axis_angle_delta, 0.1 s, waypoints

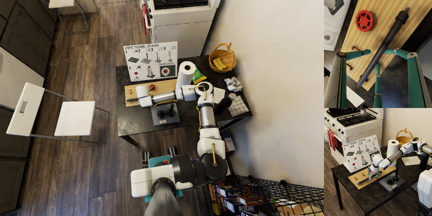R 610 44 32, 31 1 -95, -95 -1 -31, 52, tips 0 -33 199, 28 16 199, -28 16 199. Camera 89 -13 1075, 37 -5 -93, -15 -99 0

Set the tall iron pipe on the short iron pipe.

position: 0.8 0.0 -0.3; rotation: 0.09 -0.42 -0.90 0.5; gripper: 5.3; thumb: 0.0 0.0 0.0; index: 0.0 0.0 0.0; middle: 0.0 0.0 0.0
